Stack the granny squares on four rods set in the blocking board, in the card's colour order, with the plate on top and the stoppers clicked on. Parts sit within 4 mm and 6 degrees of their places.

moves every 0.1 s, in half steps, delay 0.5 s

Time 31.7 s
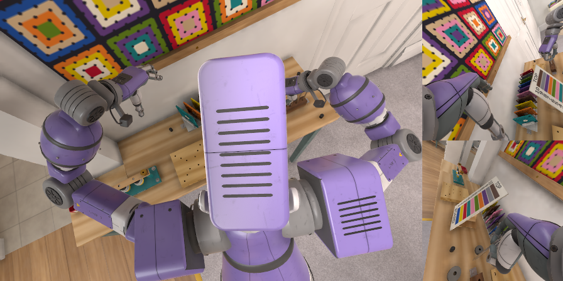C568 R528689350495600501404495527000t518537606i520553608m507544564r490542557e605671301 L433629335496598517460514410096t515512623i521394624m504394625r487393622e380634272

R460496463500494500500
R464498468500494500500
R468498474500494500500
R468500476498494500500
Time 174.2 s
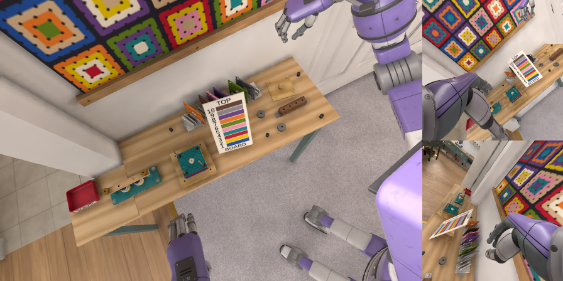C568 R535631377486598510401486496012t515534624i524560626m506560625r490540566e602642347 L473629238485598510536514408096t515512623i521394624m504394625r487393622e481634156

B490474519
B491476518
B492479516
B493481514
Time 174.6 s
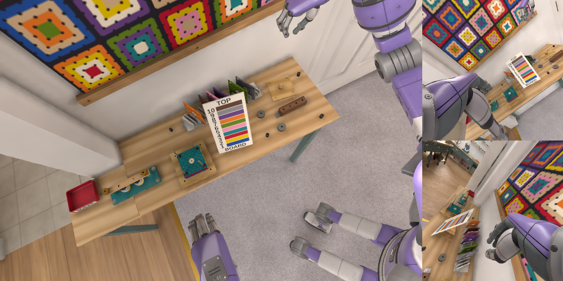C568 R536631381485598509402486489012t515534624i524560626m506560625r490540566e605642356 L484629239485598509542514411096t515512623i521394624m504394625r487393622e497634158

B494483512
B494485510
B495488508
B496491507
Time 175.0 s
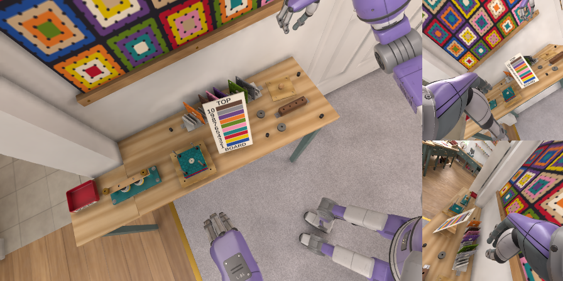C568 R536631385484598508402486484012t515534624i524560626m506560625r490540566e607642363 L493629240484598508547514413096t515512623i521394624m504394625r487393622e510634159

B498494505
B499496503
hold
hold
